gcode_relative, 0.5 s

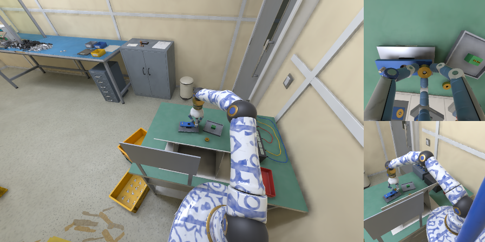R 621 188 71, 0 0 -100, -37 -93 0, 26, tips 0 -21 147, 18 11 148, -19 10 147. Base. Head 11 49. Camera 17 167 767, 65 13 -75, 20 -98 0

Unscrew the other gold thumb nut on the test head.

G91 G1 X0.0 Y0.9 Z0.4 A-0.1 B0.0 C50.4 S8.3
M100 (thumb) 0.0 11.3 -6.0
M100 (index) -16.1 -11.1 -9.6
M100 (middle) 14.4 -7.7 -9.2
